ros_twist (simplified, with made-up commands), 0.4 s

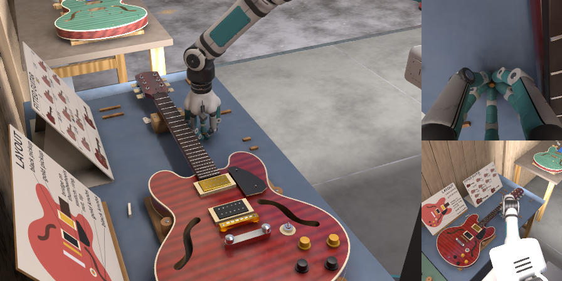R 497 -502 15, 0 0 -100, 30 -95 0, 12, tips 0 -14 146, 14 -5 146, 8 11 147, -8 11 147, -12 -4 147. Base. Camera 886 627 802, -28 -78 -56, -93 36 -3

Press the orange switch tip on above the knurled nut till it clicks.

twist: {linear: {x: 0.000, y: 0.000, z: 0.000}, angular: {x: 0.00, y: 0.00, z: 0.00}}
gripper: {position: 0.000}
thumb: {thumb_x: 0.000, thumb_y: 0.005, thumb_z: -0.003}
index: {index_x: -0.007, index_y: 0.004, index_z: -0.003}
middle: {middle_x: -0.007, middle_y: -0.007, middle_z: -0.005}
ring: {ring_x: 0.006, ring_y: -0.008, ring_z: -0.005}
little: {little_x: 0.010, little_y: 0.003, little_z: -0.005}
cmd_vel: {linear: {x: 0.000, y: 0.000}, angular: {z: 0.000}}
